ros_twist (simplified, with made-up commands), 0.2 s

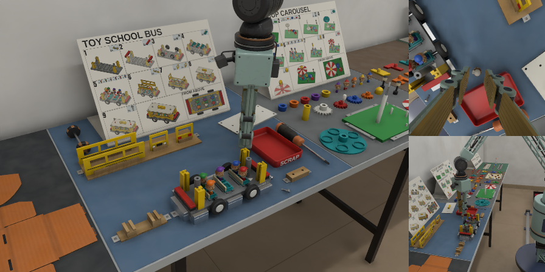R 353 -648 74, 0 0 -100, -59 -81 0, 34. Base. Camera 860 -19 579, -44 -72 -54, -86 51 2

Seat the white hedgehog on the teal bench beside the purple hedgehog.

twist: {linear: {x: 0.004, y: -0.001, z: -0.019}, angular: {x: 0.00, y: 0.00, z: 0.00}}
gripper: {position: 0.034}
cmd_vel: {linear: {x: 0.000, y: 0.000}, angular: {z: 0.00}}
